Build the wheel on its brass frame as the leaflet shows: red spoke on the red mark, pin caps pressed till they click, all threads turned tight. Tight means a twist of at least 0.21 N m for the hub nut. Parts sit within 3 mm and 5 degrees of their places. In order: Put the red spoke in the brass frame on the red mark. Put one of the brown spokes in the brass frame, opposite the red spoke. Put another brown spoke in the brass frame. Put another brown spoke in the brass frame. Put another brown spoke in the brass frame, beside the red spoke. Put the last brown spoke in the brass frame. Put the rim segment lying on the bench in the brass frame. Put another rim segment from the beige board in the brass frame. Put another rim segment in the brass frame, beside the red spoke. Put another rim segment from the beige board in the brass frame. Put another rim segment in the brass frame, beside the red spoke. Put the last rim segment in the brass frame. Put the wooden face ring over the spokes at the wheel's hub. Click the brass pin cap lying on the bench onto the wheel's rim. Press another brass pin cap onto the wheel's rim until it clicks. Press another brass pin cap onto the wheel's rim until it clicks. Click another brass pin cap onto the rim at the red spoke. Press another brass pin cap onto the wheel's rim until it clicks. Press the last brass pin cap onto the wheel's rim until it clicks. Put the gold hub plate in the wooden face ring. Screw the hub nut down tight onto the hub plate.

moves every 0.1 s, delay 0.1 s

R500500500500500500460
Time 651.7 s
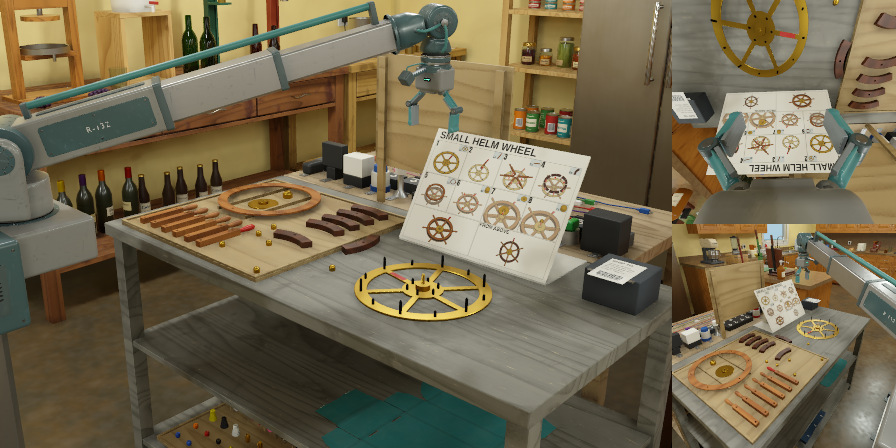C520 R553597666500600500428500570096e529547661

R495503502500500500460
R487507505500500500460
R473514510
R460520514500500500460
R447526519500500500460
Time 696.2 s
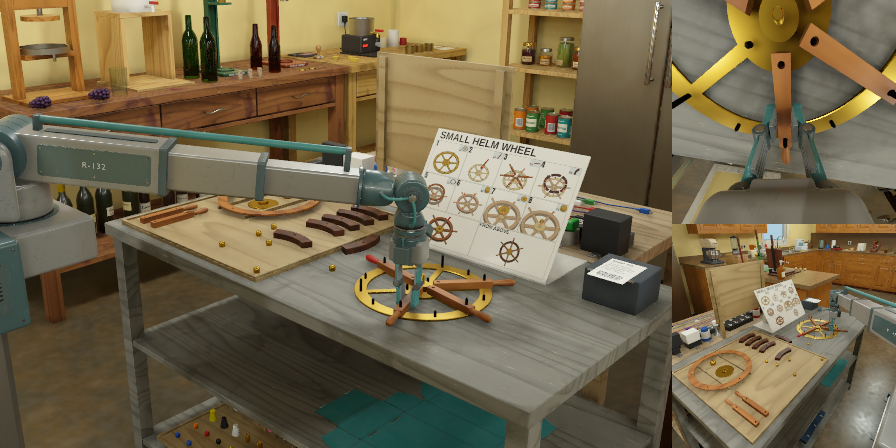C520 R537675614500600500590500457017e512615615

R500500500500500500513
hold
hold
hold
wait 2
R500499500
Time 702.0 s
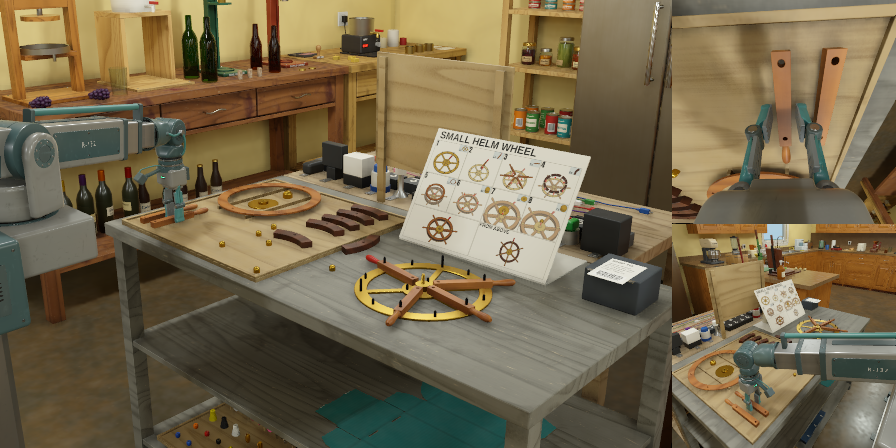C520 R391673744500600500429500570030e382613721

hold
hold
hold
hold
hold
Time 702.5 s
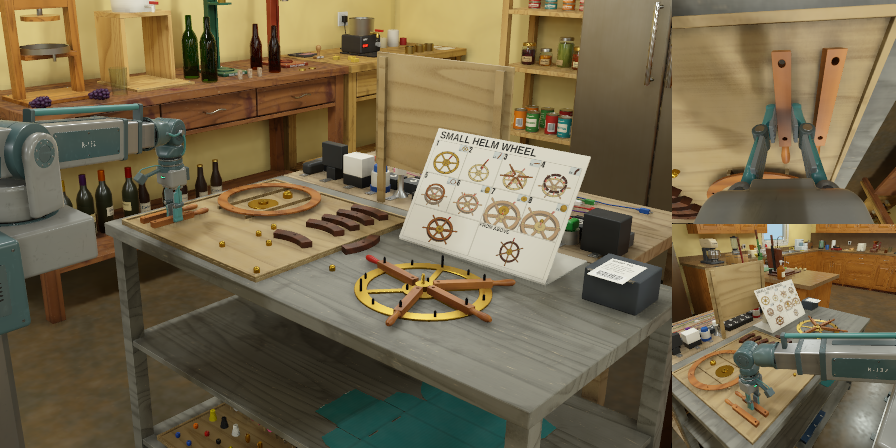C520 R391673744500600500429500570017e382613721

hold
R500491500
R501481499
R507471496
R516468491500499501500
R532472483500498501500
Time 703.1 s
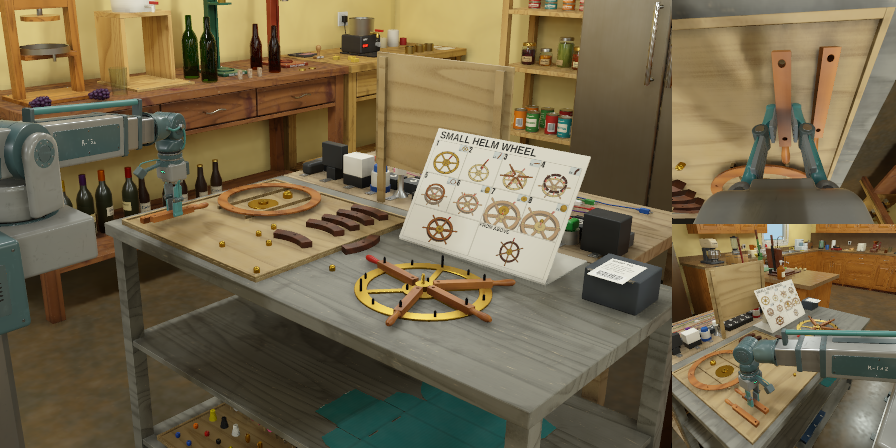C520 R393667744500600500429500570017e384606720

R547479475500497500500
R559488468500497500500
R566495464500496499500
R570498463500496499500
R571499462500496499500
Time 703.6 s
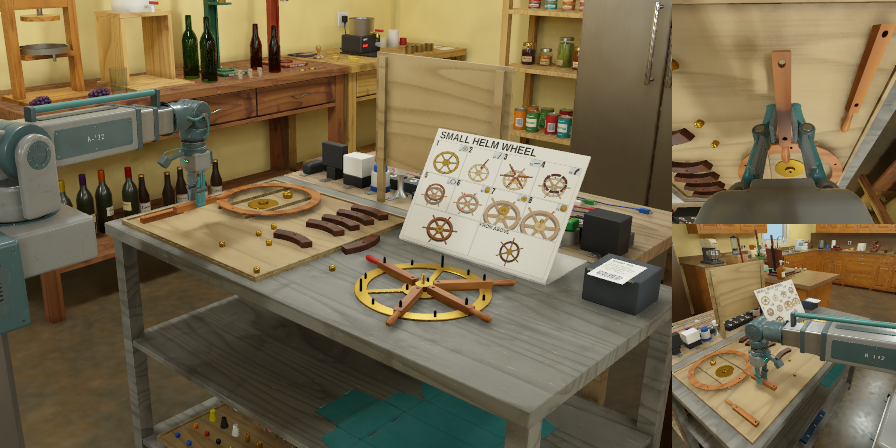C520 R412660734499600500426499567017e399602712

R571500462499496499500
R571500461499496499500
R571500461499496499500
R572500461500496499500
R572500462500496499500
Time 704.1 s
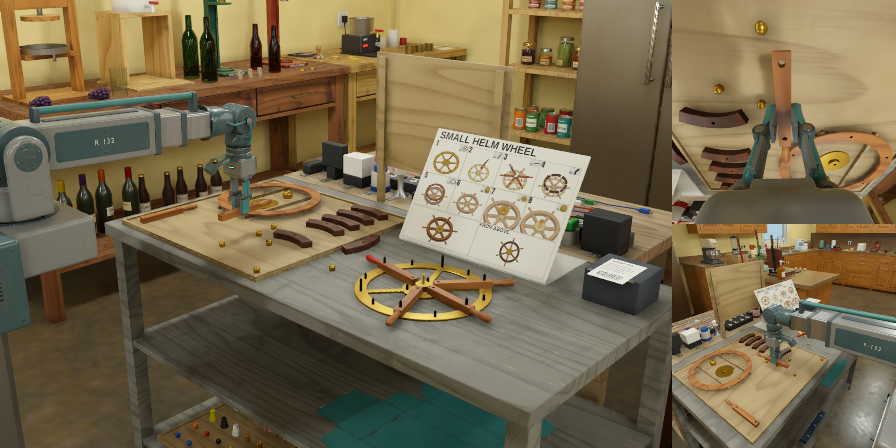C520 R443659717500600500422499563017e425602700

R572500462500496499500
R571500462499496500500
R571500461499495500500
R571500461499495500500
R571500462500496499500
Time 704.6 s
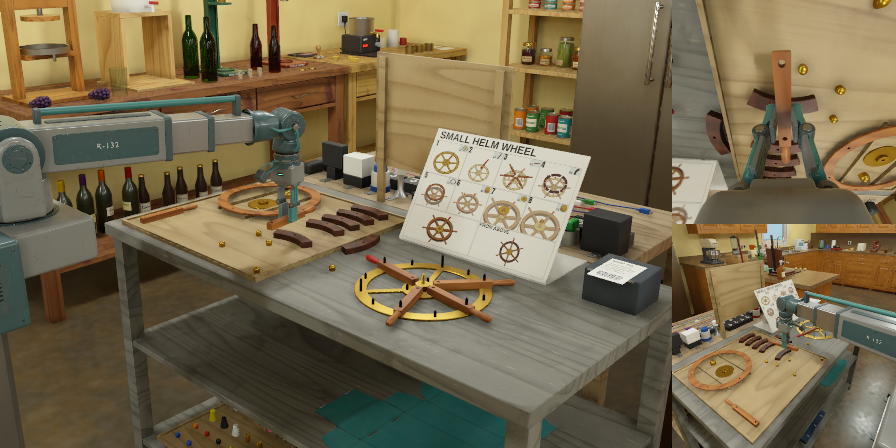C520 R477659700499600500418499557017e458602685

R571500462500496499500
R571500462500496499500
R571500462499496499500
R571500462499496499500
R571500461499496500500
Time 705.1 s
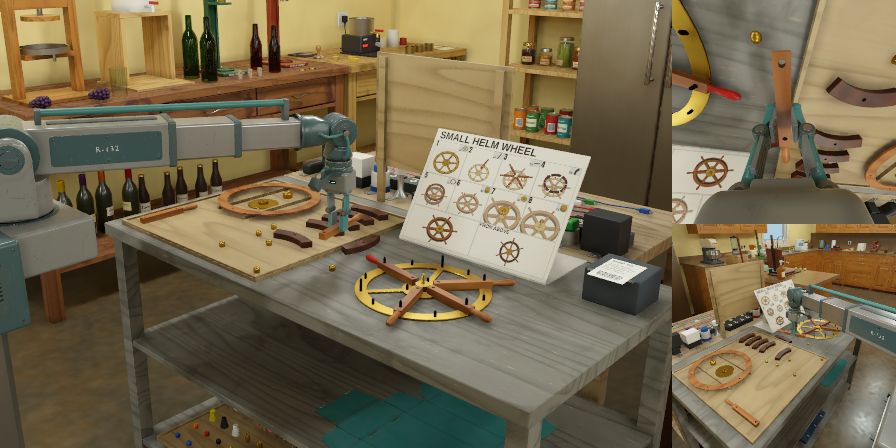C520 R504659685500600501415499552017e481602675

R571500461500496500500
R571500462500496500500
R568500463500496499500
R561500467500497499500
R553501471500497499500
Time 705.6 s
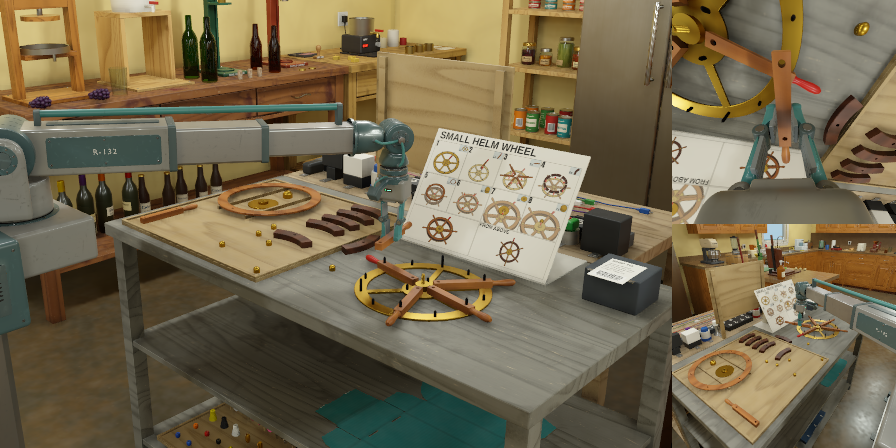C520 R535659669499600500412499547017e511602662

R543503477
R536506481500498500500
R528510485
R521513488500498500500
R513512493
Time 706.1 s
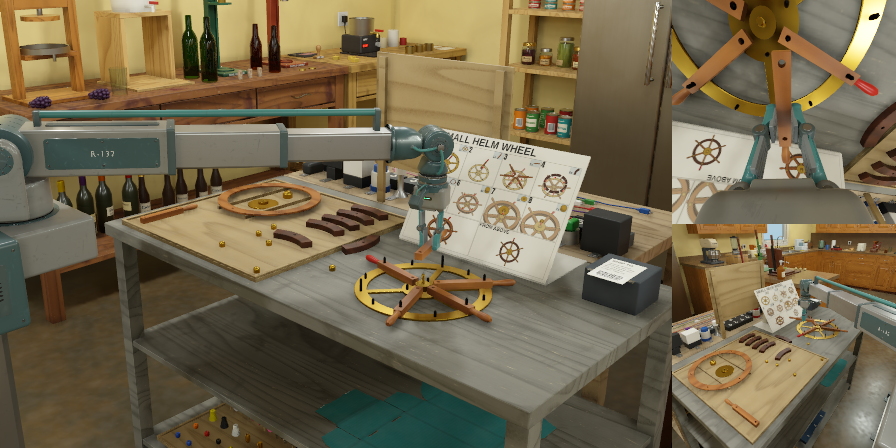C520 R554661659500600501410499544017e530603654

R506509497
R502505499
R500503500
hold
R500501500
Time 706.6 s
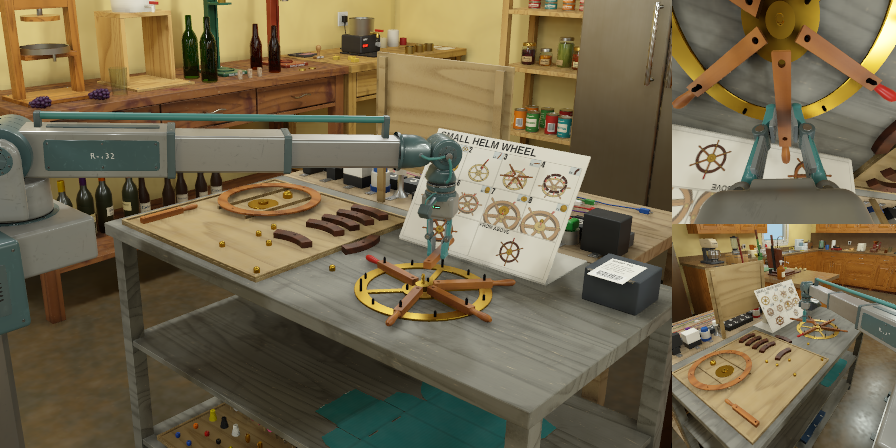C520 R557665657500600500410500543017e533607652

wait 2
R500501500
R500503500
R500506500
R500509500
R500511500
